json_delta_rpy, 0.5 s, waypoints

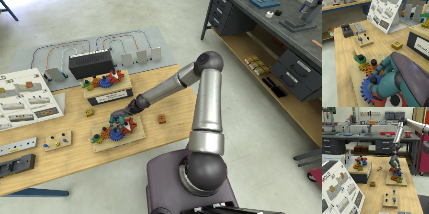R 375 335 96, -55 38 -74, 57 82 0, 11, tips 14 28 124, 15 65 126, 7 44 65, -9 40 57, -22 41 52. Base. Camera 11 142 837, 53 -9 -85, -17 -99 0

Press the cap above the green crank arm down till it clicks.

{"arm": {"position": {"x": 28.9, "y": -54.2, "z": 5.3}, "grip": 0.18, "thumb": {"thumb_x": 0.9, "thumb_y": -4.7, "thumb_z": 0.0}, "index": {"index_x": 0.1, "index_y": 4.9, "index_z": -1.0}, "middle": {"middle_x": -0.6, "middle_y": -1.0, "middle_z": 8.7}, "ring": {"ring_x": -1.0, "ring_y": -0.2, "ring_z": 7.2}, "little": {"little_x": -0.1, "little_y": -0.6, "little_z": 5.0}}}
